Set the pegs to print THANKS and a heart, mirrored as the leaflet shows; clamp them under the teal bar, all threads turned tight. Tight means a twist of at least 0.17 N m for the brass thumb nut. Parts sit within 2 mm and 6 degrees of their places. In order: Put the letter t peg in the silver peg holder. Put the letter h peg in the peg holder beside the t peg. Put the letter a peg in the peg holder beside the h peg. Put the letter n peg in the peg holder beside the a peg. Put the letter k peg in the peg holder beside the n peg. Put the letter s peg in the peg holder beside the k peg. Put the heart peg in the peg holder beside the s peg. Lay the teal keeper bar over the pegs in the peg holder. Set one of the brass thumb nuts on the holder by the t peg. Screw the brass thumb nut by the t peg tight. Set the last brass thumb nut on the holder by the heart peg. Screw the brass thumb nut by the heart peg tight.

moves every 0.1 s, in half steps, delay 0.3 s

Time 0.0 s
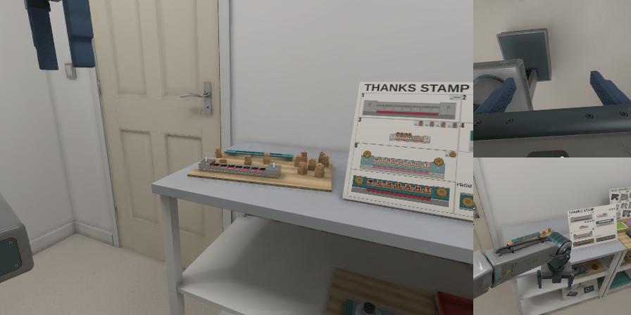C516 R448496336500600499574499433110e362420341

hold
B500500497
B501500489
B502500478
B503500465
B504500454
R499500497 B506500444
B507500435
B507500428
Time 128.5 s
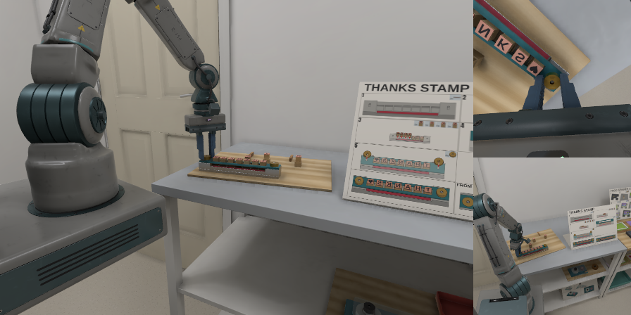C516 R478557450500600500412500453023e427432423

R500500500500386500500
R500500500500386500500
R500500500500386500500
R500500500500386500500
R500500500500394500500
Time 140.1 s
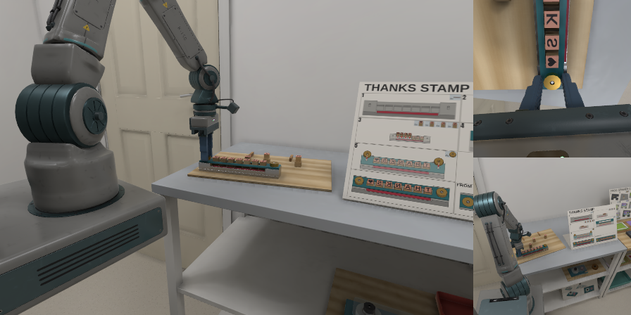C516 R478557450500600500497500400029e435429417

R500500500502478501490
R500500500500538500500
R498500499498584499500
R498500499500610500500
R500500500500614500495
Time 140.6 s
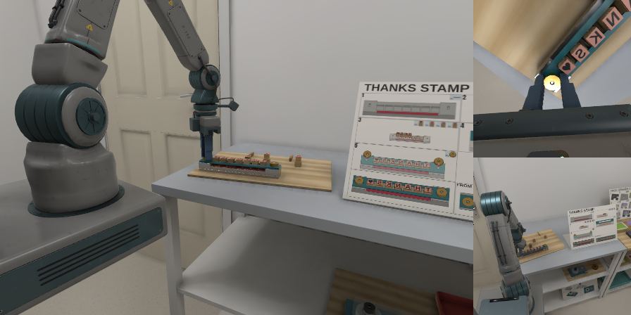C516 R478557451500600500537500407023e438429415

R500500500499614502500
R500500500499614502500e467510526
R500500500499614502500
R500500500500606500500
R499500502500570500500
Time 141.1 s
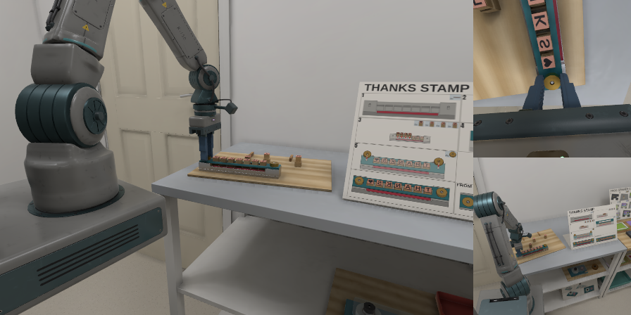C516 R478557450500600500445500417023e431430420

R499500502500524500510
R500500500500462500506
R500500500500416500500
R501500498500390500500
R500500500501386498500
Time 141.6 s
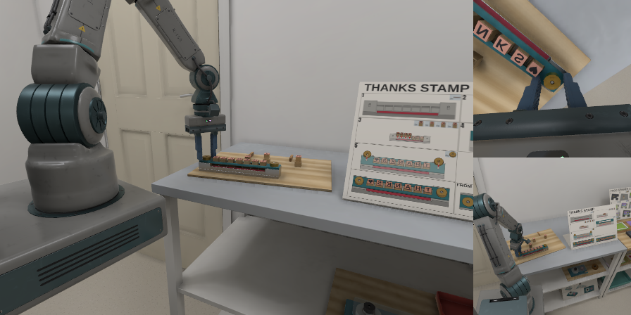C516 R478557451500600500416500446029e428432422

R500500500501386498500
R500498500500386500500
R501500498500386500500
R500500500500394500500
R500500500500430500500
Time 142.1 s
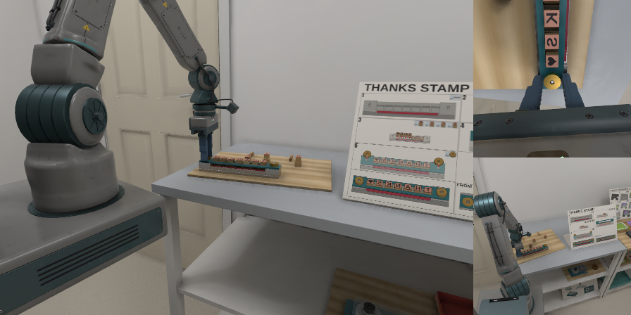C516 R478557451500600500497500400029e435429417

hold
hold
hold
R501500498500544500490
R500500500500588500500
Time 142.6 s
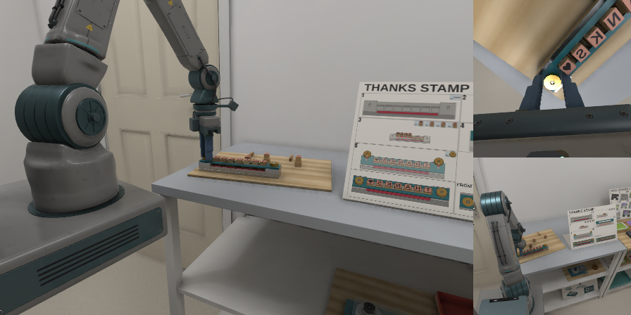C516 R478557451500600500546500411029e438429414

R498500499500612500500
R498500499500614500500e471506524
R500500500499614502495
R500500500499614502500
R500500500500612500500
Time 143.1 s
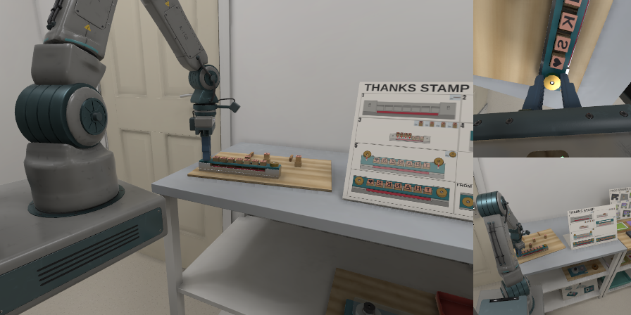C516 R478557451500600500480500402023e434429417

R500500500500606500500
R500500500500570500500
R500500500500522500510
R500500500500462500506
R500500500500416500500
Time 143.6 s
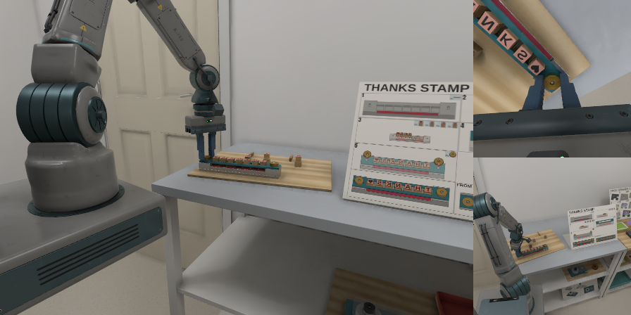C516 R478557450500600500412500452023e428432423

R500498500501392498500
R500498500501386498500
R500500500500386500500
R500500500500386500500
R500500500500386500500
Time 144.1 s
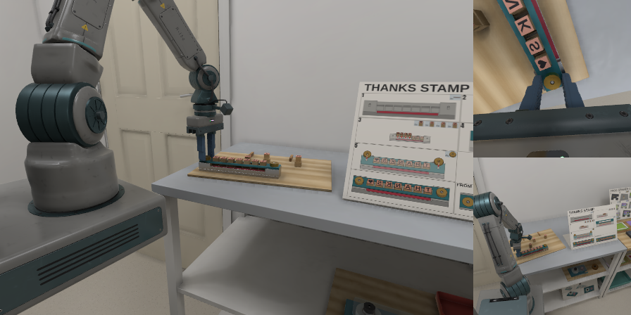C516 R478557451500600500458500409029e432430419

R500498500500394500500
R500498500500430500500
R500500500500478500490
R498500499500538500500
R500500500500584500500e476506517
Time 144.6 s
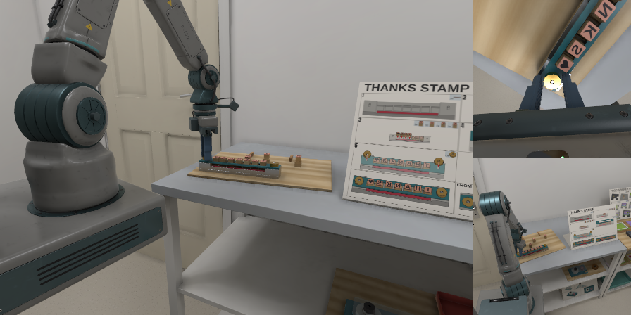C516 R478557451500600500544500410029e438428414

R500500500500610500500
R500500500500614500495
R500500500499614502500
R500500500499614502500
R500500500500614500500
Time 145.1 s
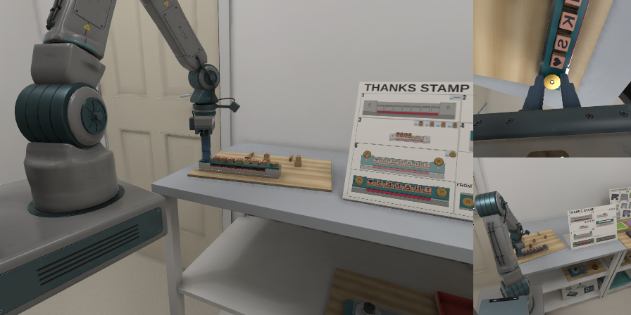C516 R478557451500600500481500402023e433429418

R500500500500606500500
R500500500500570500500
R500500500500522500510
R500500500500462500506
R500500500500416500500
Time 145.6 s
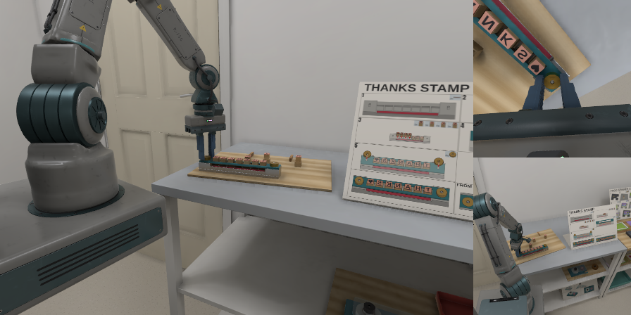C516 R478557451500600500412500452023e428431422

R501500498500392500500
R500500500500386500500
R500500500500386500500
R500500500500386500500
R501500498500386500500
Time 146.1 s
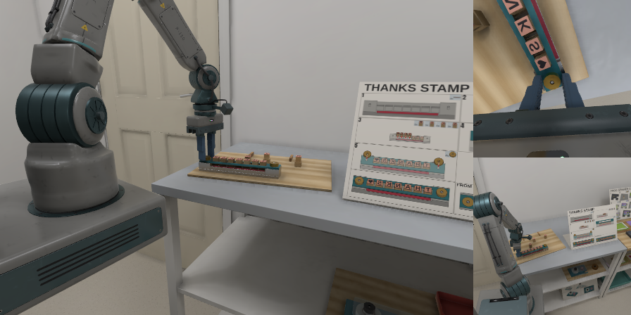C516 R478557450500600500458500409029e433430419

R500500500502394501500
R500498500502430501500
R500500500500478500490
R500500500500538500500
R500502500500584500500e476504517
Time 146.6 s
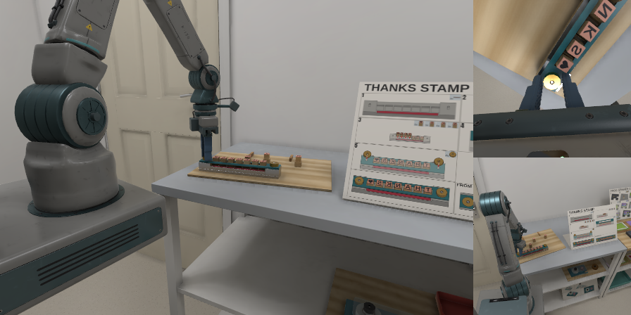C516 R478557451500600500544500410029e439429414

R500502500500610500500
R500502500500616500500
R500502500499616502495
R500502500499614502500
R500502500499614502500
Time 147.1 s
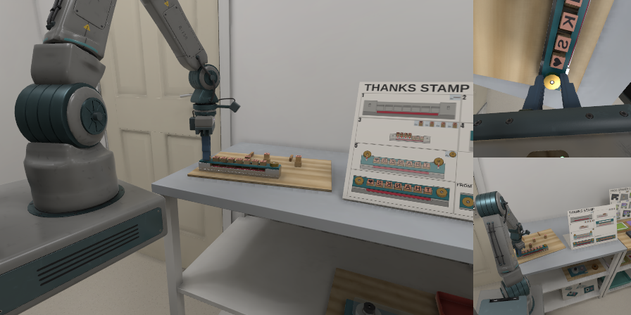C516 R478557451500600500481500402023e434429417

R500502500500608500500
R500502500500572500500
R500502500500522500510
R500502500500462500506
R500500500500416500500
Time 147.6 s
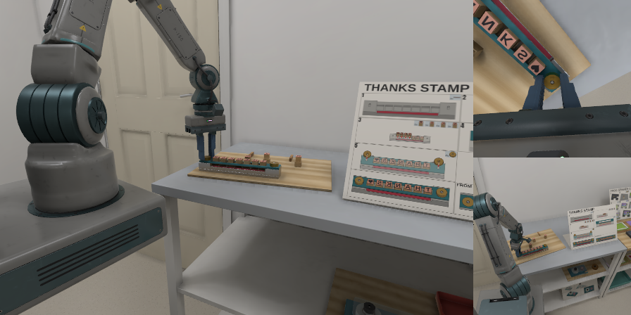C516 R478557450500600500412500452023e428431422

R502498501500392500500
R500498500501386498500
R500500500501386498500
R500500500500386500500
R500500500500386500500
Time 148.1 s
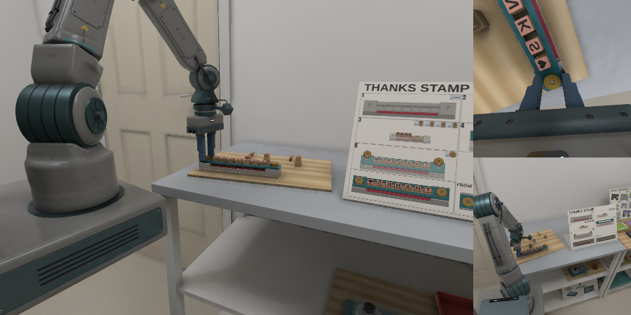C516 R478557451500600500458500409029e433430419

R500500500500394500500
R498500499500430500500
R500500500
hold
hold
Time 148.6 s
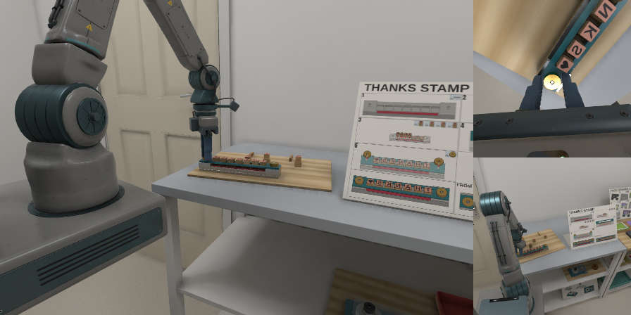C516 R478557451500600500544500410029e438429414

hold
R500500500500544500490
R500500500500586500500
R500500500500612500500e469506522
R500500500500614500500
R500500500500614500495
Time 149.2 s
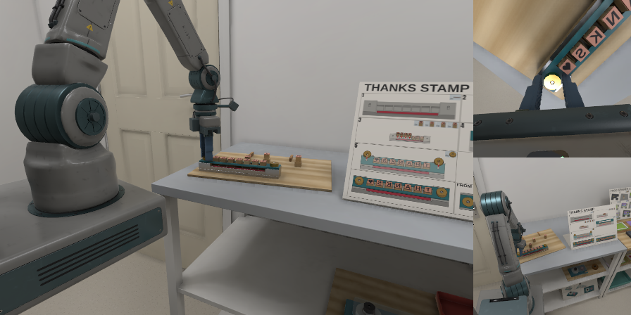C516 R478557451500600500529500404023e437429415

R500500500500614500500
R500500500500614500500
R500500500499606502500
R500500500499570502500
R500500500500522500510
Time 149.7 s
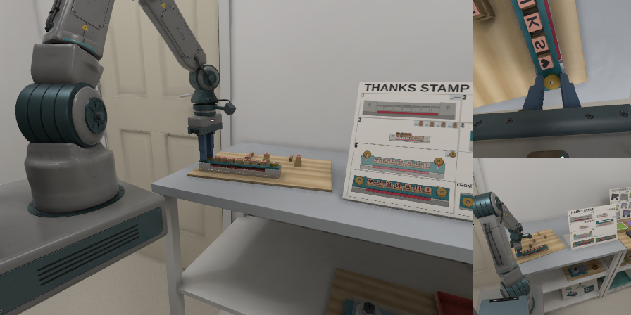C516 R478557450500600500436500423023e430431421

R500500500500462500506
R500500500500416500500
R502500501500390500500
R500500500500386500500
R500500500500386500500
